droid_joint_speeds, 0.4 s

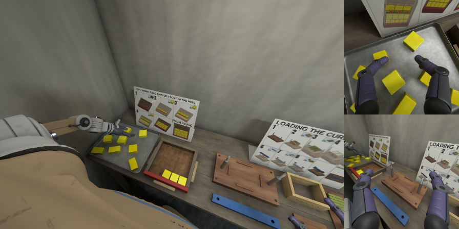R joints -17 31 23 102 -63 21 111, 359 -274 260, 63 77 -14, 77 -63 -1, 126, tips 0 -74 146, 0 74 147. L joints -18 62 -9 79 -25 0 148, 347 549 73, 60 -10 -80, -12 -99 4, 60, tips 0 38 146, 0 -38 147. Torso joints 678. Base. Head 33 45. Camera 81 45 730, 59 39 -71, 55 -84 0

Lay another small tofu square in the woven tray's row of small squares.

[0.00, 0.00, 0.00, 0.00, 0.00, 0.00, 0.00, 0.00, 0.000, 0.000, 0.000, 0.000, 0.000, 0.000, 0.52, -0.15, -0.18, -0.69, -0.13, 0.11, -0.18, 0.53, 0.000, 0.000, 0.000, 0.000, 0.000, 0.000, 0.000, 0.000, 0.000, 0.000, 0.00, 0.00]
